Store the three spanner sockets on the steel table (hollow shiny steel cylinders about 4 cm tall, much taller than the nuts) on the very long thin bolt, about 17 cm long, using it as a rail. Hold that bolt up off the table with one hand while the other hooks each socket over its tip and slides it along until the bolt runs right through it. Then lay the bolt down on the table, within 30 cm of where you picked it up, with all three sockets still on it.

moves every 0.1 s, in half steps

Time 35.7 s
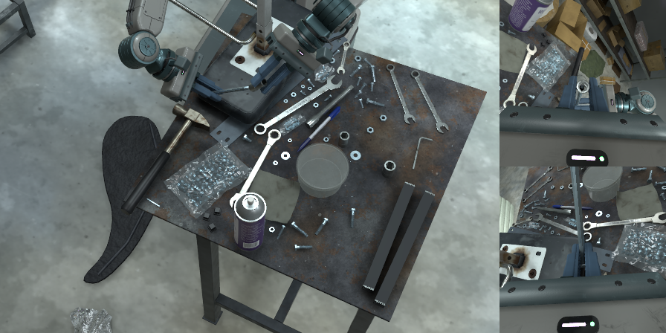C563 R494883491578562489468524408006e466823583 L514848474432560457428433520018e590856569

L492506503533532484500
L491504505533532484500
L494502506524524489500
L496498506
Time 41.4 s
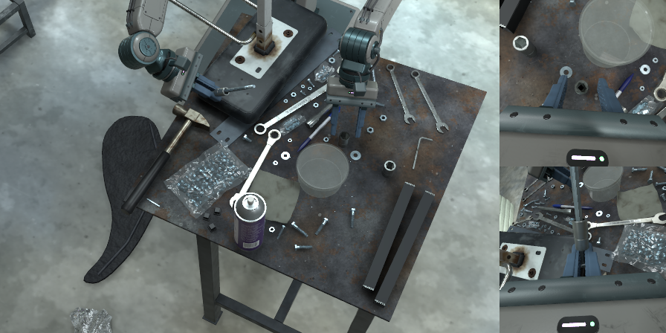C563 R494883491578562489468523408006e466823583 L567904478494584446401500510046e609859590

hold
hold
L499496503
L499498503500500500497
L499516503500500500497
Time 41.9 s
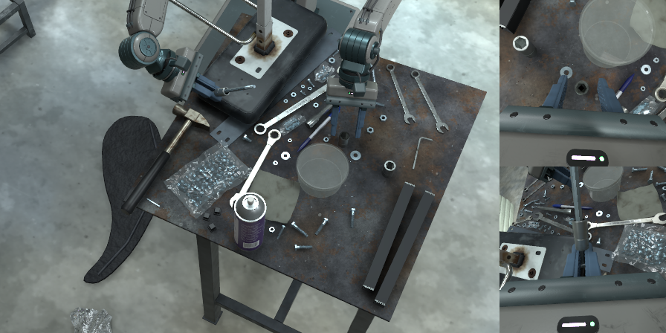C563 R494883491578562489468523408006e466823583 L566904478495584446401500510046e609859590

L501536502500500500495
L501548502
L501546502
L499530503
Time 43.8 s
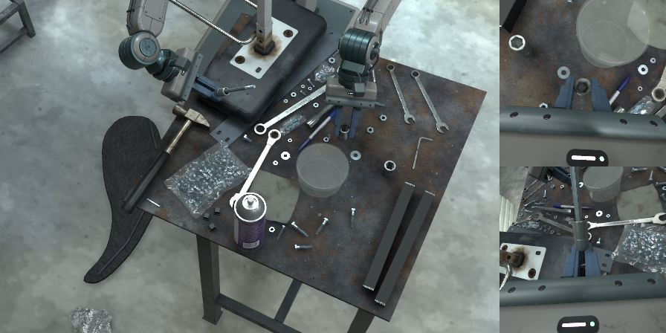C563 R494883491578562489468523408006e466823583 L565902478492584446401497511024e610859590

L422370513498506537500
L409374512498508541500
L400378511498508543500
L395380508498508543500
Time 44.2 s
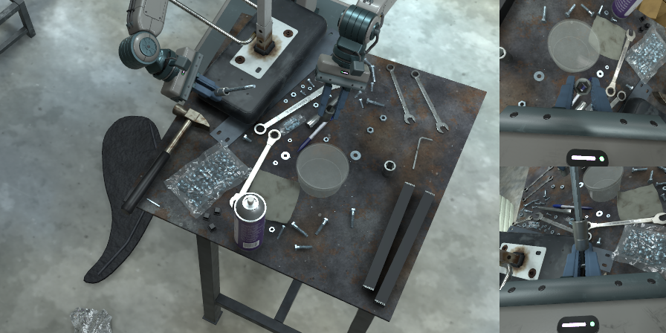C563 R494883491578562489468523408006e466823583 L554886480476580446403480513024e611858587

L392382507498506543500
L389382506498506543500
L389384506497504544500
L390384508497504544500
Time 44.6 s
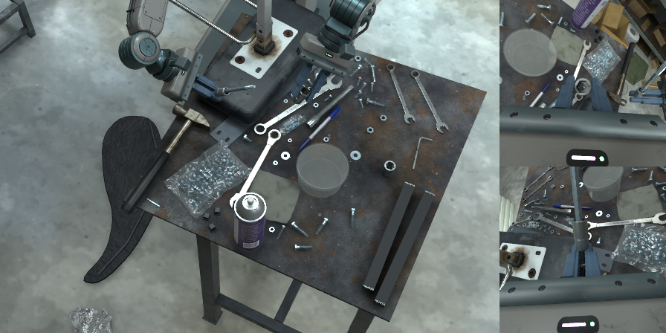C563 R494883491578562489468523408006e466823583 L536866481455571446412457517024e605858583

L396386512496506542500
L413394518496506537500
L432408522498508530500
L458436519
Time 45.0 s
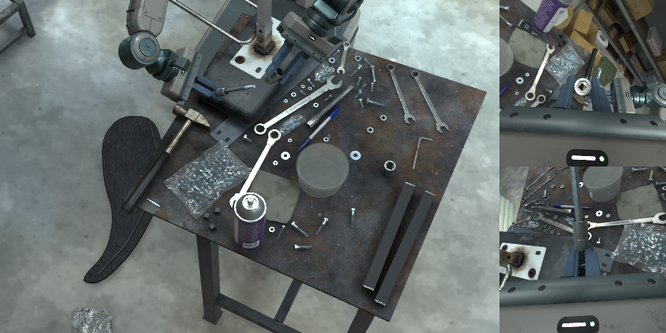C563 R494883491578562489468523408006e466823583 L521850482440560447423440520024e597859580

hold
hold
hold
L497496503
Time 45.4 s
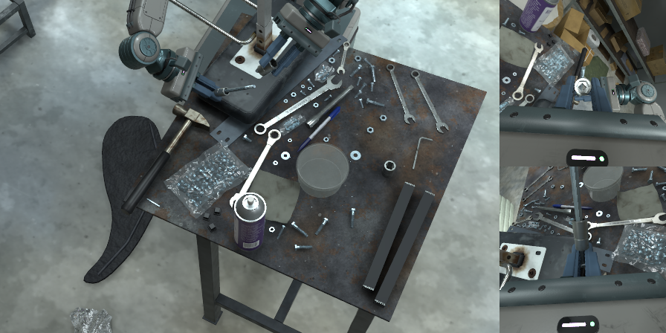C563 R494883491578562489468523408006e466823583 L519846484437557448426436521024e596859579

hold
L498496501
L495496485498500501500
L490496467
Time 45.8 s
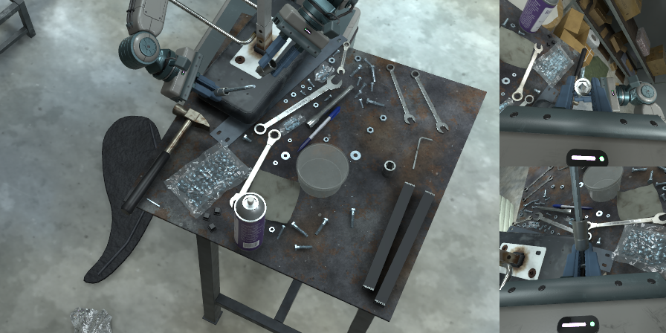C563 R494883491578562489468523408006e466823583 L518846483436557448426436521024e595859579

L486496456499500503500
L484498457
L484502467
L487502481
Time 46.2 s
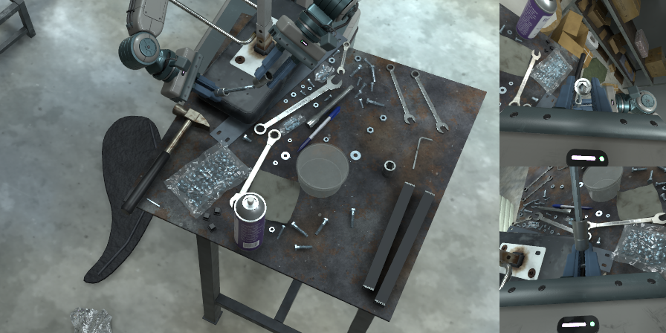C563 R494883491578562489468523408006e466823583 L516846476436556448426436521024e592858574

L489504493
L492504501
L492504501
L492504501
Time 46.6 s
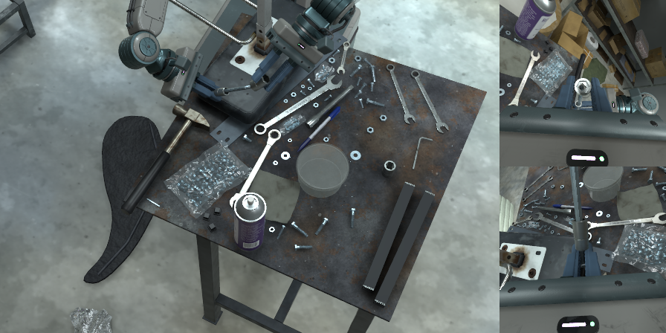C563 R494883491578562489468523408006e466823583 L515847475436556448426436521024e590858574

L492502496
L492502496502500499500
L492500496509506497500
L493502498518516496500
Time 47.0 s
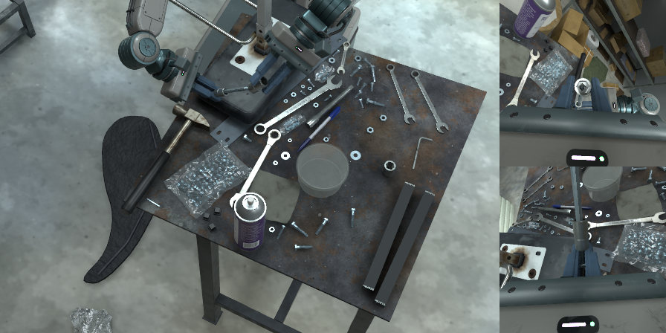C563 R494883491578562489468524408006e466823583 L514848474436557449426436521024e589858573

L492502501527524492500
L492504501533528490500
L492504503535530490500
L493504505535530492500
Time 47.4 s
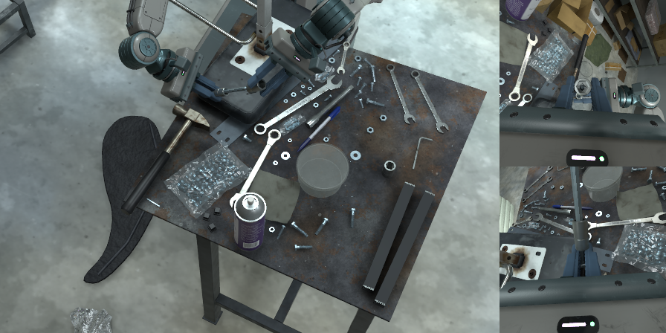C563 R494883491578562489468524408006e466823583 L513850474433568470426436521024e587853564

L494502506526524495500
L496498506516514496500
hold
hold
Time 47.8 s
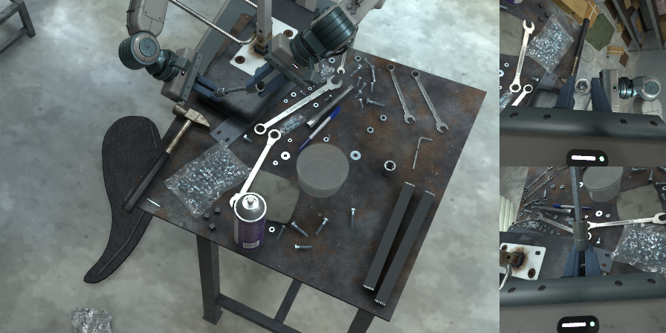C563 R494883491578562489468523408006e466823583 L512850474432571482426436521024e585850558

hold
hold
hold
L490510508
L478524516
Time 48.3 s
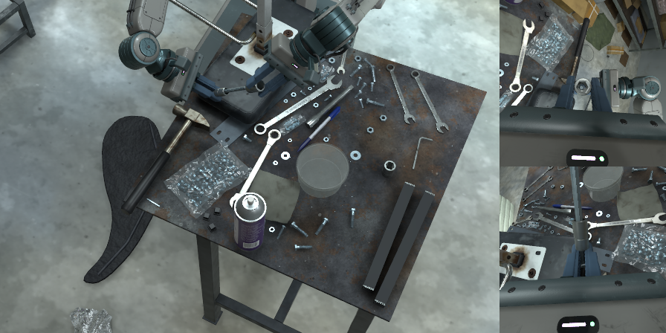C563 R494883491578562489468523408006e466823583 L512850474432572482426436521024e585850558

L465542527
L456554533
L452560537
L451560535
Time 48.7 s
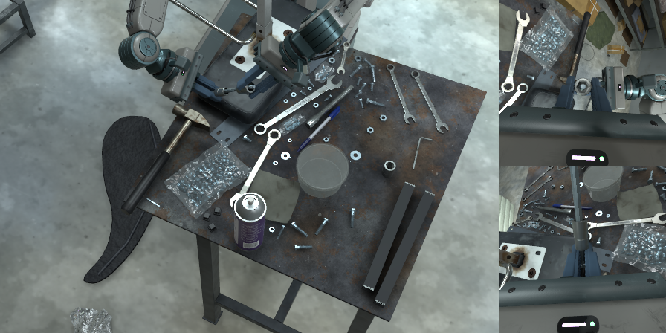C563 R494883491578562489468523408006e466823583 L506858478432572482426436521024e580853563

L456554533
L465544527
L473532520
L480524516500500500516
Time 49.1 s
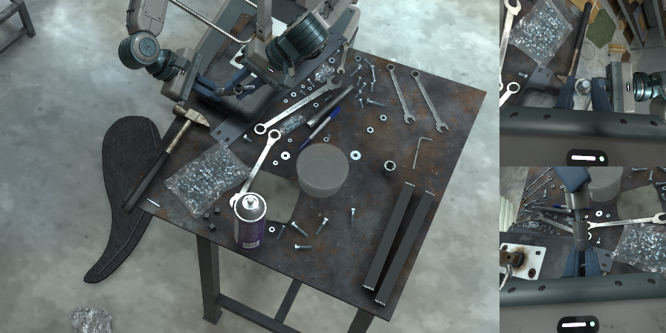C563 R494883491578562489468523408006e466823583 L500866482432572482426436521024e575856569

L487514511
hold
hold
hold
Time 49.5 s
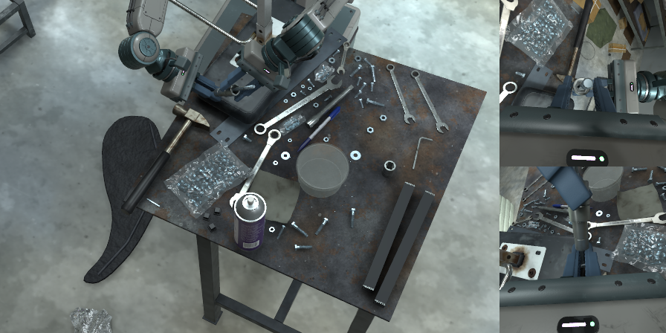C563 R494883491578562489468523408006e466823583 L499868483432572482426436521040e574857571

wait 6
L501496504
hold
hold
hold
L514490527
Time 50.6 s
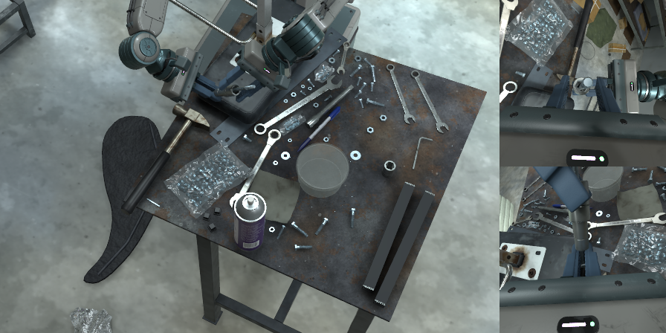C563 R494883491577562489468523408006e466823583 L499868483432572482426436521040e574857571

L533486545499500498500
L574494546496498489500
L610508533495494481500
L638522512492492471500
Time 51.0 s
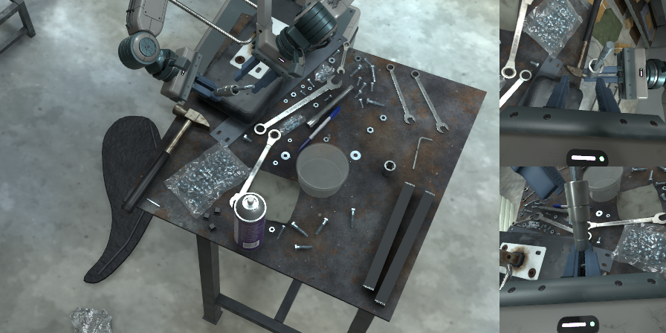C563 R494883491578562489468523408006e466823583 L510868489437575480422440521040e582859575

L651530499490490467503
L655532489488490466500
L656532484486488467500
L655530476485488469500
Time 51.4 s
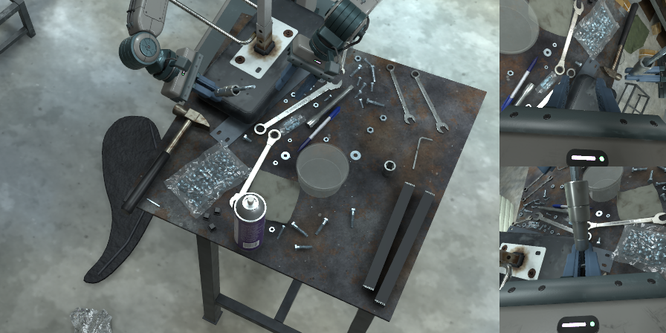C563 R494883491577562489468523408006e466823583 L534873487452583471412456519042e600858577

L652532469483484470500
L648536455480482473500
L642542445478478474500
L633552433479476476500
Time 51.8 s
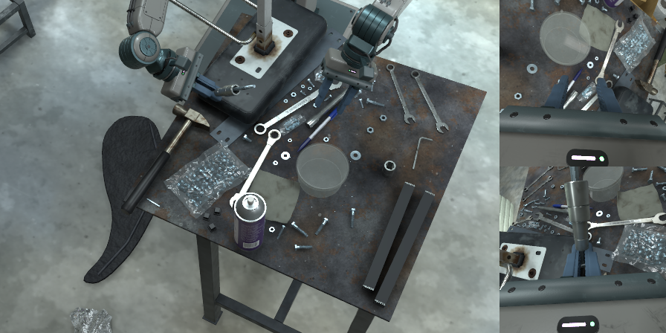C563 R494883491577562489468523408006e466823583 L556880479467585459405470514043e617853579

L627558427479474476500
L622566424480474475503
L620572427482474474500
L618576432485474471500
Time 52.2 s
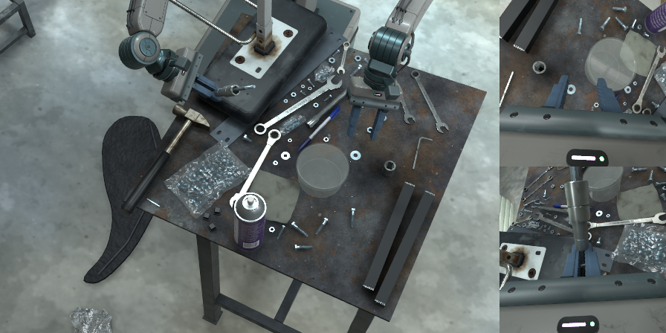C563 R494883491577562489468523408006e466823583 L575890467484584447401484503043e623850578

L616578439489476470500
L598574454492480473500
L576568470496486478500
L546548486496492484500
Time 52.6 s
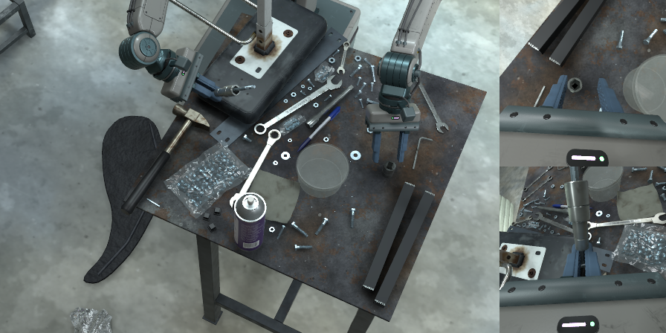C563 R494883491577562489468523408006e466823583 L590902460501583444400497494046e621850576

hold
L506508500499498496500
hold
hold
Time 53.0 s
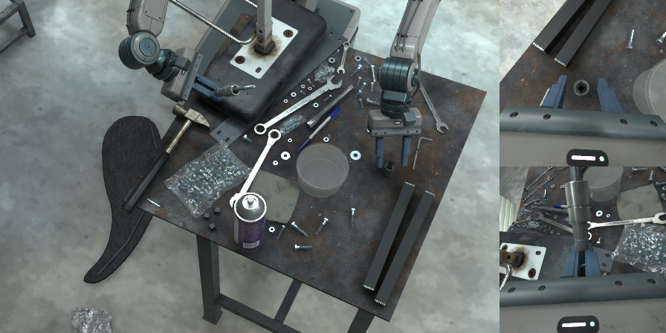C563 R494883491577562489468523408006e466823583 L592904459504582443400500492046e619851576

hold
L501518502
L501536502500500500497
L501548504
L501544502
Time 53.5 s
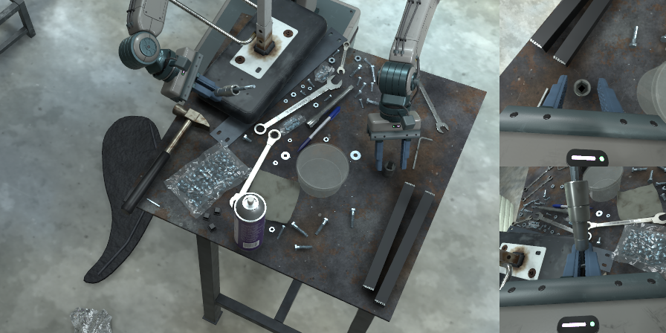C563 R494883491577562489468523408006e466823583 L592909459504582443400500492043e618852576

L499530504
hold
hold
L501498502500500500460
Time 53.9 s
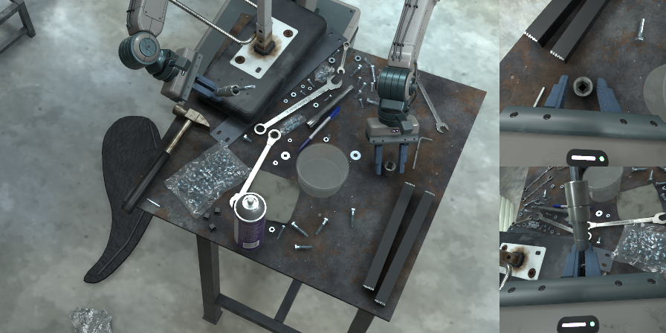C563 R494883491577562489468523408006e466823583 L592913459504582443400500492043e616852576

L501496502500500500460
L501496502500500500473
hold
L499496503
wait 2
L499468503
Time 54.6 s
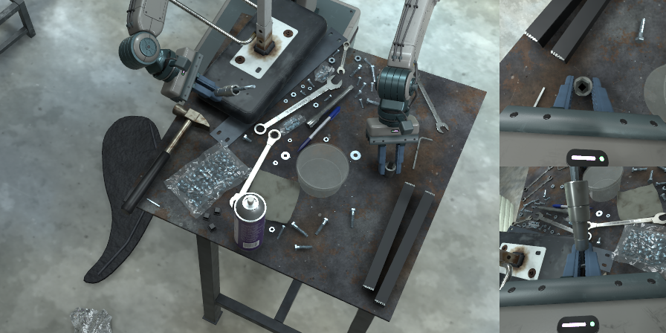C563 R494883491577562489468523408006e466823583 L592913459504582443400500492026e616852576

L492442503
L465418504498502507500
L431410510497504516500
L401410514495508523500
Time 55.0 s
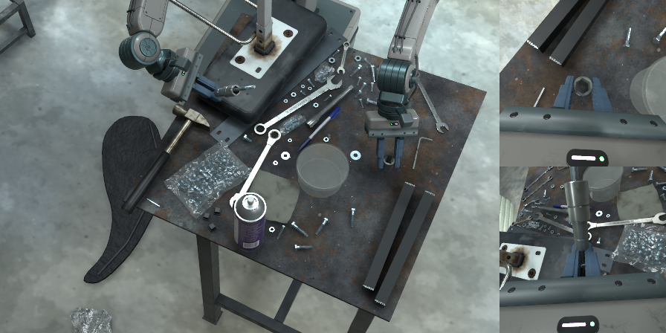C563 R494883491577562489468523408006e466823583 L589904459501582443400497493026e618851576

L383410517495510527500
L374412522496512529500
L373412524494514532500
L377410529494514532500
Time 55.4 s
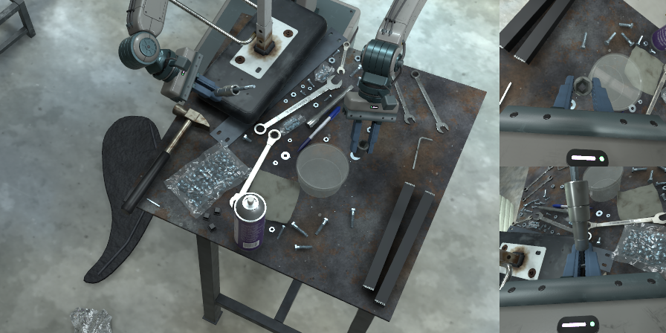C563 R494883491578562489468523408006e466823583 L570891462486580441402482499026e615853577

L378408533494514532500
L380406539496514531500
L383404542496516531500
L384402544496514531500
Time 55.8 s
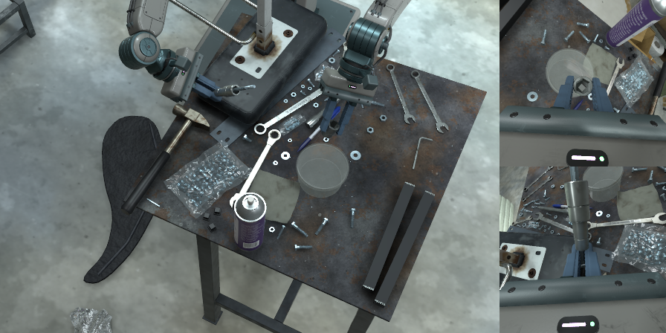C563 R494883491577562489468523408006e466823583 L552877467469575441406466506026e611855578

L387402545496514531500
L387402547495512534500
L388402549495510534500
L394400553494510532500
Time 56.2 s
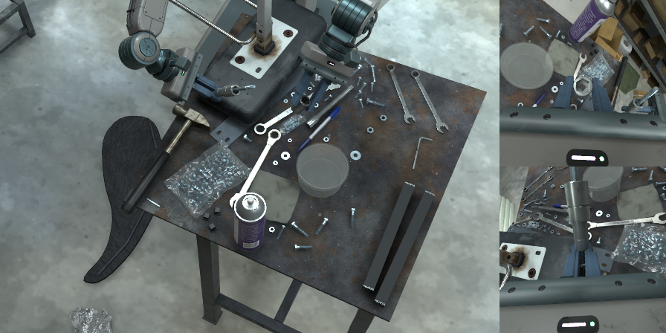C563 R494883491577562489468523408006e466823583 L535863474453567442414451513026e604857579

L401400555496512529500
L417406553494512525500
L434420547495512523500
L459444534
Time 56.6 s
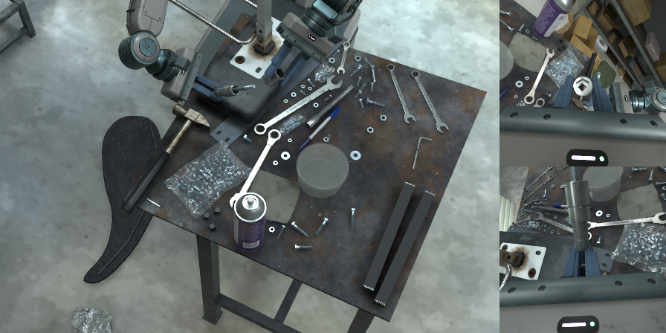C563 R494883491578562489468523408006e466823583 L522851481442559444422441518026e596859580

hold
hold
hold
hold
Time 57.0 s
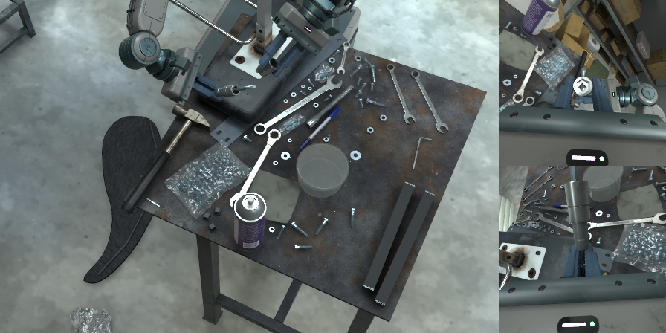C563 R494883491577562489468523408006e466823583 L519846483438556445425437521026e595860581

L493494486
L489494468
L484496457
L484498457
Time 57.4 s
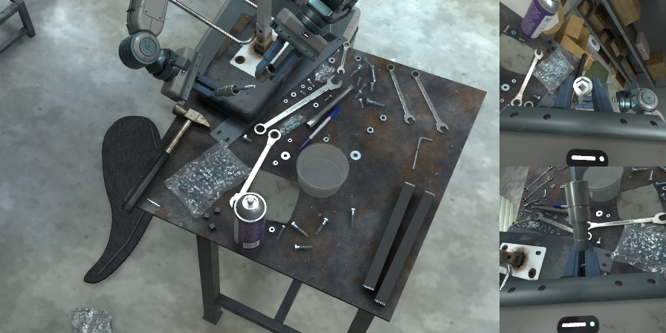C563 R494883491577562489468523408006e466823583 L517845479438556445425437521026e593859578

L487500469
L488502483
L490504495
L490506501
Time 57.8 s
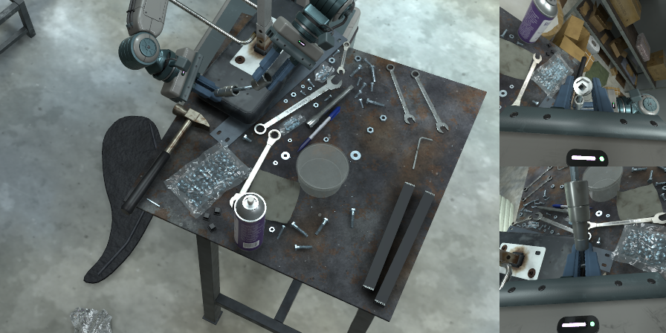C563 R494883491577562489468523408006e466823583 L515846475438556445425437521026e590858575

L492506501
L491504499
L492502496
L492502496502502499500
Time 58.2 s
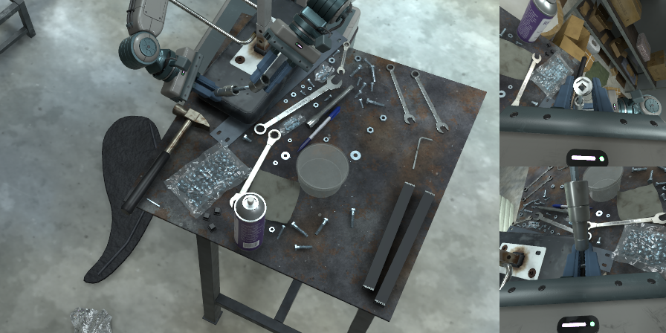C563 R494883491577562489468523408006e466823583 L514848475438556445425437521026e588859575

L495502498510508499500
L493502498518516498500
L494502500528524494500
L494502500533528492500
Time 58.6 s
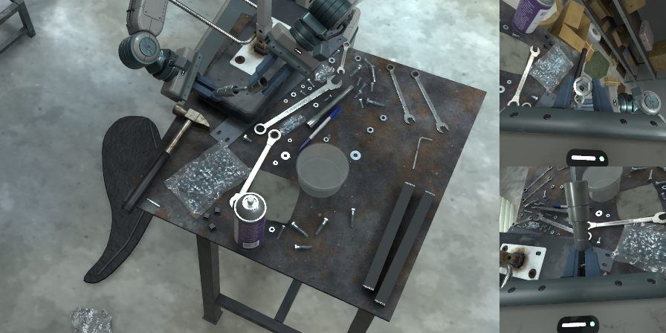C563 R494883491577562489468524408006e466823583 L513849474435562456426436521026e588856570

L492504503535532492500
L491504505535530492500
L494502506526524495500
hold
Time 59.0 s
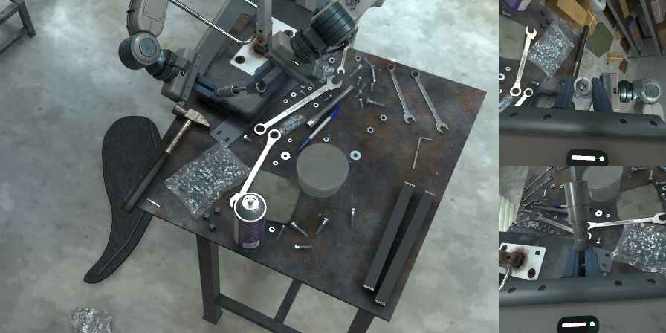C563 R494884491577562489468523408006e466823583 L512850474433570477426436521026e586851560

hold
L499494504
hold
hold
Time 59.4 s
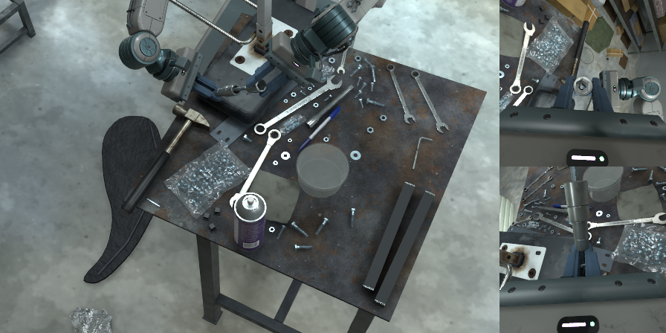C563 R494883491577562489468523408006e466823583 L512850474432571480426436521026e586850559

hold
L490508508
L482520515
L470534523
L465542527
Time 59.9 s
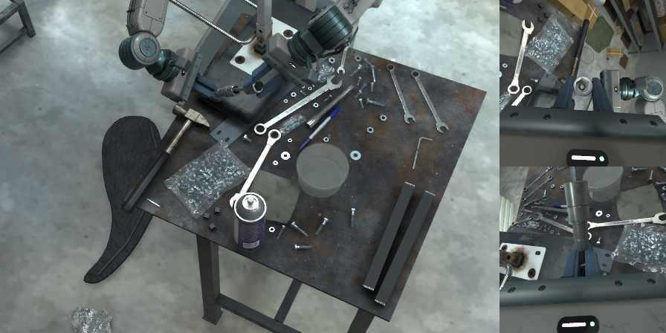C563 R494883491577562489468523408006e466823583 L510853475432571480427436521026e584852561

L465540527
L471536525
L477528519
L482520515500500500516
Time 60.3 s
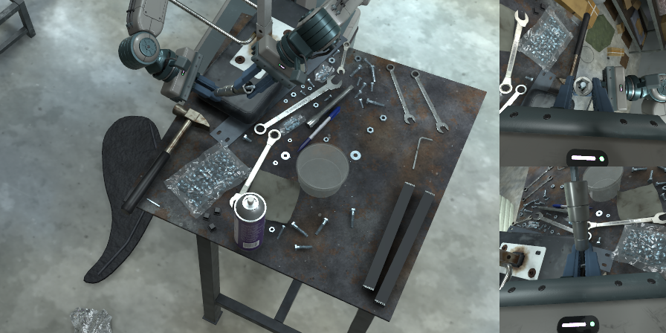C563 R494883491577562489468523408006e466823583 L506859479432571480426436521026e580854566

L489512510
hold
hold
hold
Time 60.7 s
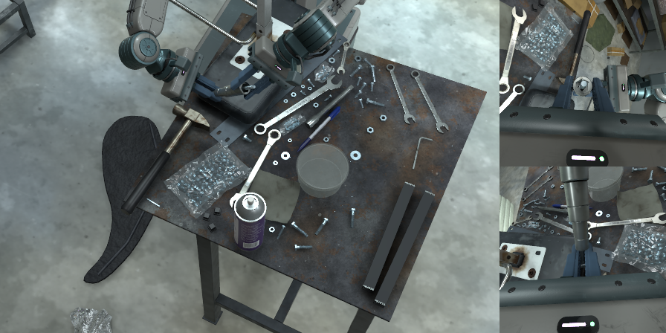C563 R494884491577562489468523408006e466823583 L504861480432571480426436521039e579855567

hold
hold
hold
L501494502492494501500
L502492499484486504500
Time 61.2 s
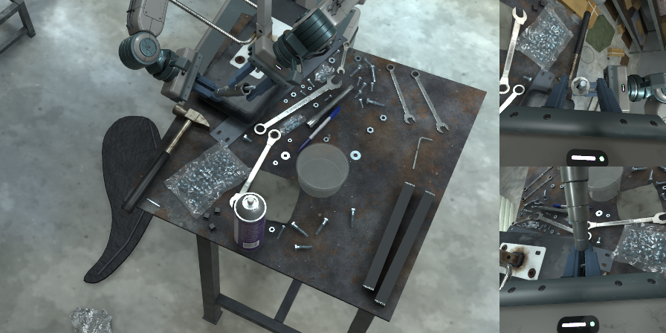C563 R494884491577562489468523408006e466823583 L504861480432570478426436521042e579855567

L505488496475478507500
L507486495469472509500
L509484495465468510500
L509482495461468510500
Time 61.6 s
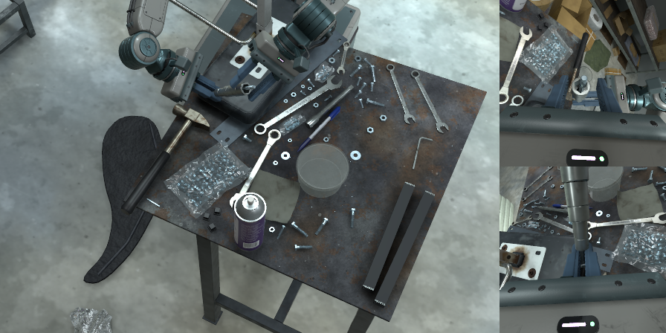C563 R494883491577562489468523408006e466823583 L505859478434562458426436521042e580859575

L508482493461466510500
L509482495461466510500
L509482495461466510500
L509482497461466510500
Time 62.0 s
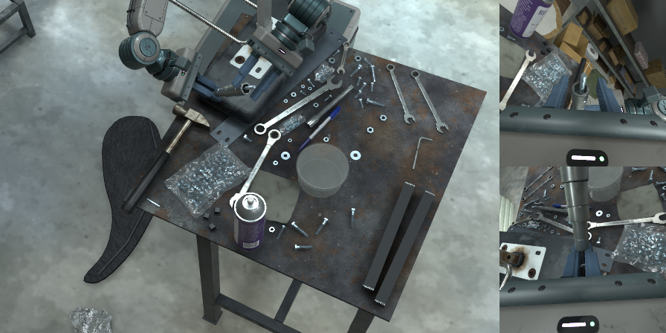C563 R494883491577562489468523408006e466823583 L507857477441548435426436520042e579863587

L509482497459466510500
L509482497462468512500
L508484499465472510500
L506484500471476508500
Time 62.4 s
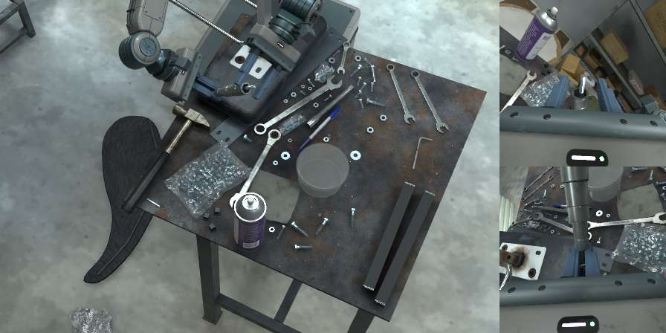C563 R494883491577562489468523408006e466823583 L508855476450531419426436521042e575865598

L504490501481484505500
hold
hold
L501496504498498501460
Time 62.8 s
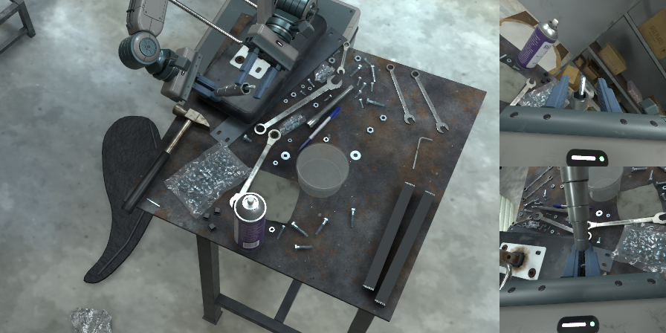C563 R494883491577562489468523408006e466823583 L509854476454524414426436521042e572865602

L501496504498500501460
L499496504500500500460
hold
hold
